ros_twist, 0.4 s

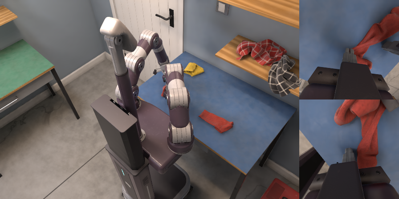R 338 130 773, 0 4 -100, 98 -19 -1, 0. L 444 214 795, 9 -25 -97, -94 -34 0, 2. Base. Camera -427 -601 2066, 41 51 -76, 71 -70 -9

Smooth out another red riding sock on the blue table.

right_twist: {linear: {x: 0.012, y: 0.001, z: 0.000}, angular: {x: 0.00, y: 0.00, z: 0.00}}
right_gripper: {position: 0.000}
left_twist: {linear: {x: 0.000, y: 0.000, z: 0.000}, angular: {x: 0.00, y: 0.00, z: 0.00}}
left_gripper: {position: 0.000}
cmd_vel: {linear: {x: 0.000, y: 0.000}, angular: {z: 0.000}}
